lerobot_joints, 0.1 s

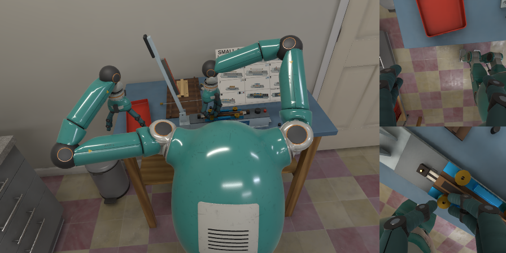R joints 158 38 -98 108 128 -70 137, 351 61 97, -1 1 -100, 71 -71 -2, 16, tips 0 -17 145, 12 16 146, -12 16 146. L joints 127 147 -55 137 -45 115 -60, 183 404 174, 0 0 -100, 0 -100 0, 126, tips 0 75 145, 12 -74 147, -12 -74 147. Torso joints 355. Base. Camera -554 28 826, 74 11 -66, 8 -99 -8
{"right_j1.pos": 157.9, "right_j2.pos": 37.9, "right_j3.pos": -97.5, "right_j4.pos": 108.5, "right_j5.pos": 127.7, "right_j6.pos": -70.0, "right_j7.pos": 137.0, "right_grip.pos": 13, "right_thumb_x.pos": 0.0, "right_thumb_y.pos": -17.4, "right_thumb_z.pos": 145.1, "right_index_x.pos": 11.5, "right_index_y.pos": 16.0, "right_index_z.pos": 146.1, "right_middle_x.pos": -11.5, "right_middle_y.pos": 15.9, "right_middle_z.pos": 146.2, "left_j1.pos": 127.2, "left_j2.pos": 146.5, "left_j3.pos": -55.1, "left_j4.pos": 136.7, "left_j5.pos": -45.1, "left_j6.pos": 115.4, "left_j7.pos": -60.1, "left_grip.pos": 100, "left_thumb_x.pos": 0.0, "left_thumb_y.pos": 75.1, "left_thumb_z.pos": 145.5, "left_index_x.pos": 11.5, "left_index_y.pos": -74.0, "left_index_z.pos": 146.6, "left_middle_x.pos": -11.5, "left_middle_y.pos": -74.0, "left_middle_z.pos": 146.6, "t1.pos": 354.9, "forward.pos": 0.0, "left.pos": 0.0, "turn_left.pos": 0.0}

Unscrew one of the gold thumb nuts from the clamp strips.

{"right_j1.pos": 157.9, "right_j2.pos": 37.9, "right_j3.pos": -97.8, "right_j4.pos": 108.8, "right_j5.pos": 127.4, "right_j6.pos": -69.5, "right_j7.pos": 143.7, "right_grip.pos": 10, "right_thumb_x.pos": 0.0, "right_thumb_y.pos": -15.8, "right_thumb_z.pos": 145.1, "right_index_x.pos": 11.5, "right_index_y.pos": 14.0, "right_index_z.pos": 146.1, "right_middle_x.pos": -11.5, "right_middle_y.pos": 13.9, "right_middle_z.pos": 146.2, "left_j1.pos": 127.2, "left_j2.pos": 146.4, "left_j3.pos": -54.8, "left_j4.pos": 136.5, "left_j5.pos": -44.9, "left_j6.pos": 115.5, "left_j7.pos": -60.0, "left_grip.pos": 100, "left_thumb_x.pos": 0.0, "left_thumb_y.pos": 75.1, "left_thumb_z.pos": 145.5, "left_index_x.pos": 11.5, "left_index_y.pos": -74.0, "left_index_z.pos": 146.6, "left_middle_x.pos": -11.5, "left_middle_y.pos": -74.0, "left_middle_z.pos": 146.6, "t1.pos": 353.6, "forward.pos": 0.0, "left.pos": 0.2, "turn_left.pos": 0.0}
